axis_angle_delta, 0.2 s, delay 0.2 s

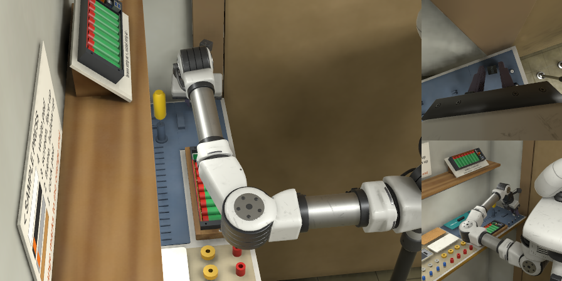R 542 -520 23, -17 -48 -86, -94 34 0, 30. Camera 899 635 1021, -23 -69 -68, -95 32 0

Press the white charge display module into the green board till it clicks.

position: 0.0 0.0 0.0; gripper: 1.6
